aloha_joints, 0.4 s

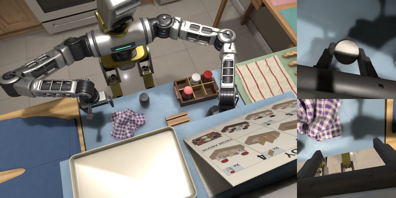R joints 118 55 -102 128 -71 89 -109, 327 -188 981, 0 0 -100, 0 -100 0, 110. L joints 90 58 -90 86 73 -69 40, 581 368 922, 45 8 -89, 17 -99 -1, 47. Torso joints 350. Base. Camera 713 -22 1849, -38 7 -92, 28 96 -4
[1.575, 1.020, -1.564, 1.499, 1.266, -1.213, 0.706, 0.43, 2.067, 0.959, -1.788, 2.238, -1.231, 1.551, -1.896, 1.00, 0.350, 0.000, 0.000, 0.000]

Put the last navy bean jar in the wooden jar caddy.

[1.604, 1.058, -1.542, 1.513, 1.300, -1.250, 0.648, 0.34, 2.068, 0.958, -1.787, 2.239, -1.231, 1.551, -1.895, 1.00, 0.350, 0.000, 0.000, 0.000]
